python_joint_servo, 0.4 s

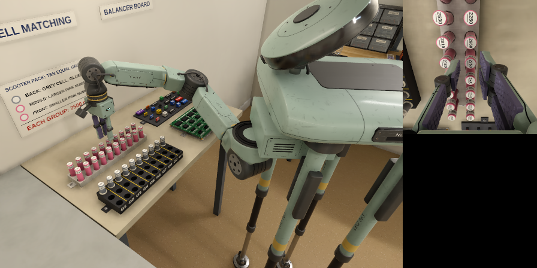R joints 61 107 -74 88 -73 106 -26, 729 -131 96, 0 1 -100, 84 -54 -1, 28. Torso joints 548. Base. Camera 390 609 668, -1 -80 -60, -100 -2 4
arm.servo_j([1.068, 1.864, -1.285, 1.532, -1.268, 1.856, -0.455])
arm.gripper.move(0.028)
torso.move(0.548)
base.move(0.000, 0.000, 0.000)

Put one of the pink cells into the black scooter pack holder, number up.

arm.servo_j([1.079, 1.835, -1.305, 1.568, -1.290, 1.826, -0.444])
arm.gripper.move(0.013)
